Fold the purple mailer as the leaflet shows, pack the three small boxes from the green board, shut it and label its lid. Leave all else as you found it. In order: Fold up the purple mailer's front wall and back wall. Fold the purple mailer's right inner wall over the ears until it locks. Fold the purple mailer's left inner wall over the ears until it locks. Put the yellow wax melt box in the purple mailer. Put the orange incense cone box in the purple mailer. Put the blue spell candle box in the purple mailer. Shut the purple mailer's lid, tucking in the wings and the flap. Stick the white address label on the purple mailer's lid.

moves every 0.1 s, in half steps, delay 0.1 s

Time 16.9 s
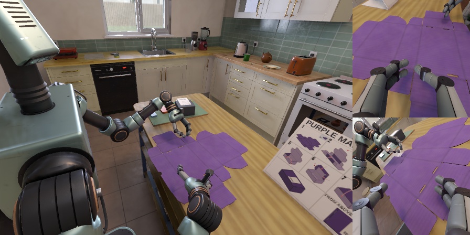C531 R514638364500544590585547478100t500441646i512557647m488558647e464642257 L516642437549566443421505438012t500515645i512487647m488486647e425633431

R374510469523504498500 L537498460514520482500
R378512472524502500500 L535498461516520482500
R387516476525502501500 L531502463515518484500
R412524493524500509500 L527510467510512489500
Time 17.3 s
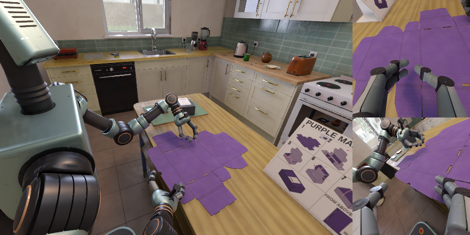C531 R488640358503528596585549483100t500441646i512557647m488558647e436631241 L524642429549566442415521452012t500515645i512487647m488486647e432633425

R441534510522498514500 L521518474506508493500
R466542527524492517500 L515526480503504496500
R485546534523488520500 L510526484
R504538531516488515500 L505524487
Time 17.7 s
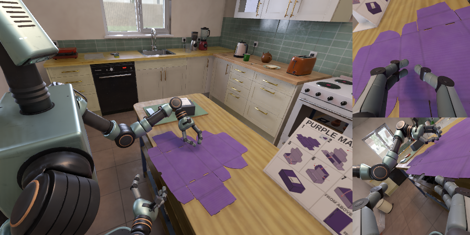C531 R475646359502511599581559492100t500441646i512557647m488558647e411630254 L529646423548566442413528459012t500515645i512487647m488486647e435632420

R519524522507494506500 L501518493
R525512515 L497522499
R521504512 L497526499
R513498509 L497520499
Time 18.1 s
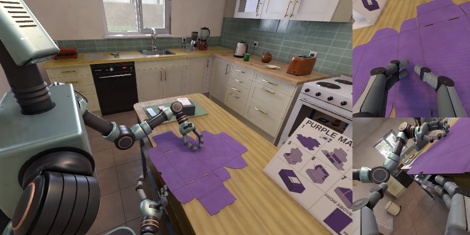C531 R478652365496503600577564501100t500441646i512557647m488558647e414637264 L530651422549566442413528459012t500515645i512487647m488486647e434634418

hold
L498516501501500502500
Lt500503502m500502500
Lt500504502
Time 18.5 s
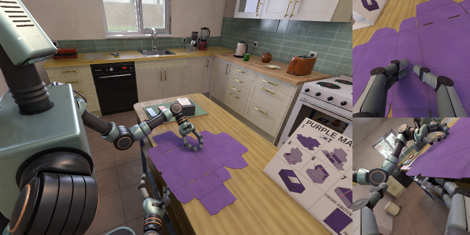C531 R479652366496503600577564501100t500441646i512557647m488558646e416639265 L530652421550565442414530459010t500513644i512487647m488485647e434634418

Lm500503499
R501502502 Lt500505502
R503502501
Lt500506503m500504499
R503500501
Lt500507503
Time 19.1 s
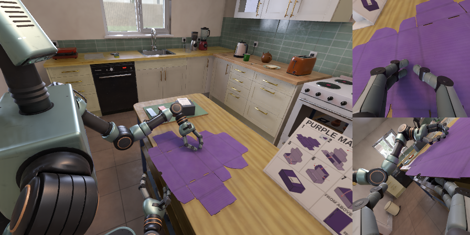C531 R479652366496503600577564501100t500441646i512557647m488558647e416639265 L530652421549565442414530460010t500512644i512487647m488484647e434634418

Lm500504499
R501492502 Lt500508503m500504499
R501476502498500501500
R504456505496500500500 Lt500509503m500505499
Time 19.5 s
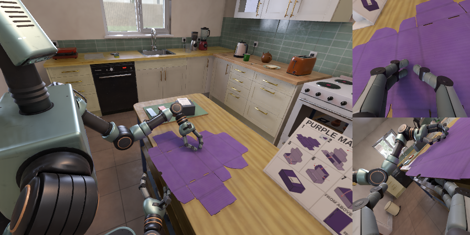C531 R480651366496503600577564501100t500441646i512558647m488558646e416639265 L530651421549565442414530460009t500513645i512487647m488485647e434634418

R511438508494500501500
R519424513491500500500 Lt500510504
R526414517491500500500
R530410521491500500500
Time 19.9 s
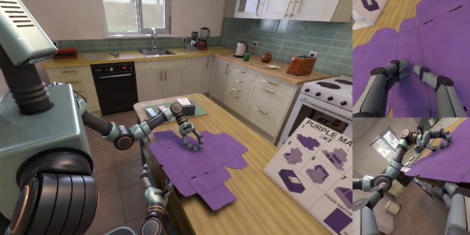C531 R482638368496509599577564497100t500441646i512558647m488558646e418640265 L530651422550565442414530460009t500513645i512487647m488487647e434634418

R537414527491498500500 Lt500511503m500503499
R545418529493496499500 Lm500502499
R551418533493496499500
R538444524494498501500 Lt500512504
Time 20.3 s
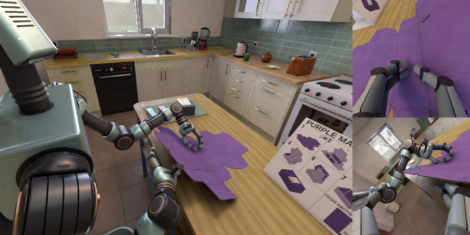C531 R490621373494515599577564495100t500441646i512558647m488558646e434648273 L530651422550565442414530459009t500513645i512487647m488488646e434634418

R504494505500500500500 Lm500500499
R473544484506502499500 Lm500498501
R460566477 Lt500511503m500497501
R465570477506504499500
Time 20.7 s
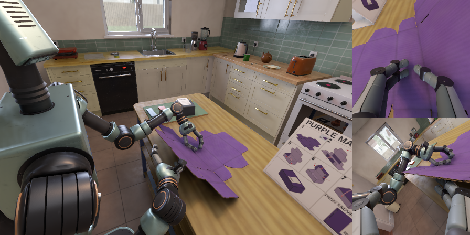C531 R490622373495515599577564494100t500441646i512558647m488558646e438649275 L530651422549565442413529460009t500513645i512487647m488488646e435633418

R471572481508502498500
R477564484506502499500
R488536493504500500500 Lt500513504
hold
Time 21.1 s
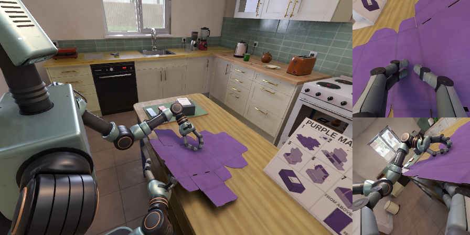C531 R484635369497510599577564496100t500441646i512558647m488558646e423643267 L530651421549565442414530459010t500514645i512487647m488487646e434634418

Lt500514503
hold
L493508499
R498500501 L483484493t500513504
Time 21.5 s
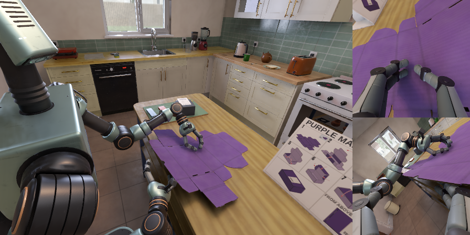C531 R484636369496510599577564497100t500441646i512558647m488558647e422642267 L530651421549565442414530459011t500514644i512487647m488486646e434634418

R498504501 L469464482501504502500
R496510497 L449456467500510500500t500505502
R493516494502500499500 L432460455500512500500t500493499
R493520494 L426476451500512500500t500490498
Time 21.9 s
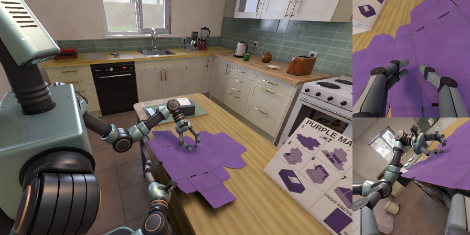C531 R484637369496510599577564497100t500441646i512558647m488558647e421642267 L522645417546566441412529463022t500526648i512487647m488486646e432636416

R495518498504500498500 L434494458500512500500t500491497
R496518500502500495500 L450518469t500495498
R496518500501500488500 L470532479
R495516503500500478500 L484534490
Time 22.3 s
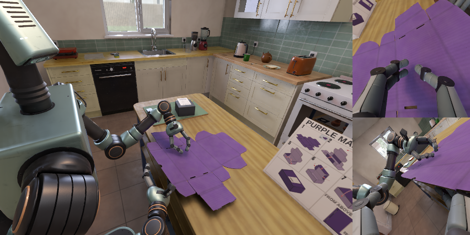C531 R483641369496508600578562498100t500441646i512558647m488558646e420641267 L510646409543566438410529468012t500516646i512487647m488486646e425642410

R493516503498500468500 L494526496
R494514505498500463500 L497528499
R494514505498498463500 L498532501t500504502
R494512505499498461500i500495501 L499534503t500507503
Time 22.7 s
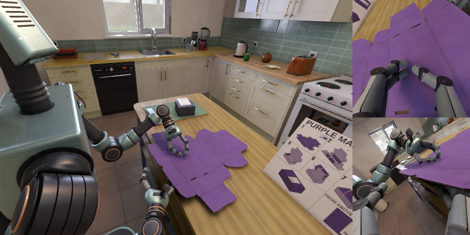C531 R482645369498510600590544497103t500441646i512563646m488558646e416641270 L509650408543565438410530469005t500509642i512487647m488486646e422644408

R496508506499498465500i500493501 L499536503t500509504
R498504505i500492501 L499534503t500510505
R502500504500500491500i500491501 Lt500511505
Lt500511504
